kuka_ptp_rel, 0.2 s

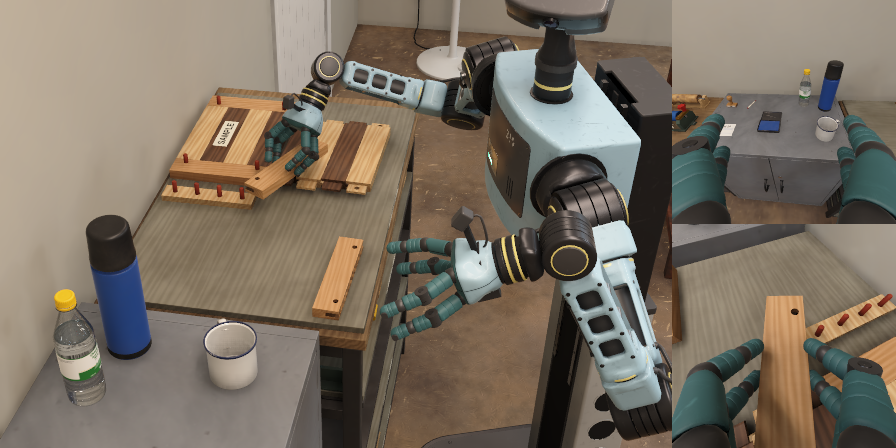R joints -13 42 30 103 83 -80 36, 453 -404 104, 52 50 -70, 70 -72 0, 38, tips 19 -27 131, 19 27 131, -19 29 131, -19 -29 131. L joints -11 49 67 141 -92 85 -87, 387 373 407, 90 -24 -38, -27 -96 -4, 112, tips 19 66 131, 19 -66 131, -19 -66 131, -19 66 131. Torso joints 752. Base. Camera 616 1289 1222, -13 -79 -60, -99 17 -1

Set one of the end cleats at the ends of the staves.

R: PTP_REL {A1 0.13, A2 0.05, A3 -0.17, A4 -0.09, A5 -0.05, A6 0.04, A7 0.05}
R: GRIP(38.1)
R: SET_ring({ring_x 0.0, ring_y 1.0, ring_z -0.5})
L: PTP_REL {A1 -0.03, A2 0.05, A3 -0.16, A4 -0.11, A5 -0.10, A6 -0.11, A7 -0.05}
SET_base({forward -2.5, left 1.0, turn_left -1.51})
